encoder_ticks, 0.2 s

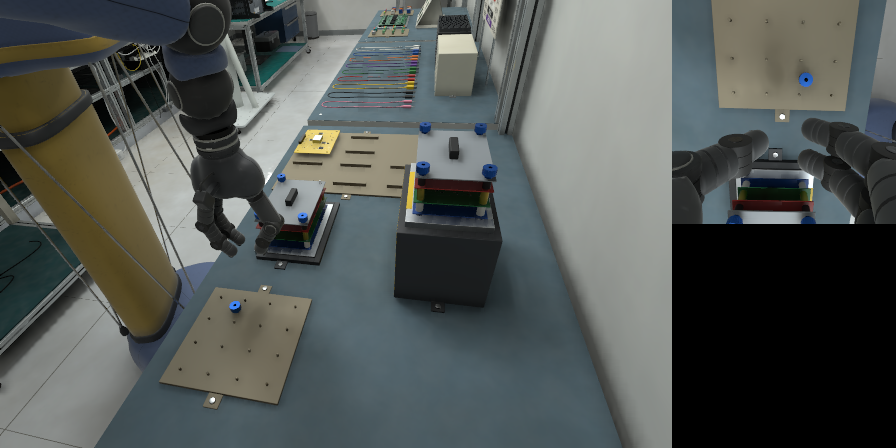R joints 61 86 -90 125 -67 -17 -36, 435 -540 131, 0 1 -100, -94 33 1, 27, tips 0 -25 177, 15 24 178, -15 24 178. Torso joints 894. Base. Camera 569 -1029 538, 3 78 -62, 99 -10 -7
2748,3030,1026,3465,1285,1855,1641,27,0,-25,177,15,24,178,-15,24,178,894,0,0,2048

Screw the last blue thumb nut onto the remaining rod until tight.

2718,3064,1014,3459,1330,1851,1394,27,0,-25,177,15,25,178,-15,24,178,894,0,0,2048
